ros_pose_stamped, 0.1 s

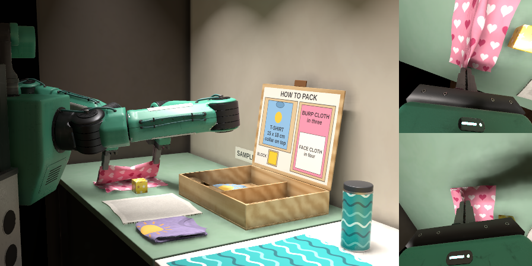R 521 -342 87, 25 19 -95, -75 -59 -31, 2. L 399 -181 86, 25 20 -95, -76 -57 -32, 2. Base. Camera -1345 -789 493, 98 15 -15, 15 -99 0
right_pose: {position: {x: 0.5214, y: -0.3416, z: 0.0874}, orientation: {x: -0.888, y: 0.433, z: -0.070, w: 0.141}}
right_gripper: {position: 0.0024}
left_pose: {position: {x: 0.3987, y: -0.1805, z: 0.0861}, orientation: {x: -0.883, y: 0.439, z: -0.071, w: 0.147}}
left_gripper: {position: 0.0024}
base: {forward: 0.0000, left: 0.0000, turn_left: 0.000}

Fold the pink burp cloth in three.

right_pose: {position: {x: 0.5336, y: -0.3326, z: 0.1023}, orientation: {x: -0.890, y: 0.434, z: -0.060, w: 0.124}}
right_gripper: {position: 0.0000}
left_pose: {position: {x: 0.4109, y: -0.1715, z: 0.1014}, orientation: {x: -0.886, y: 0.441, z: -0.058, w: 0.128}}
left_gripper: {position: 0.0000}
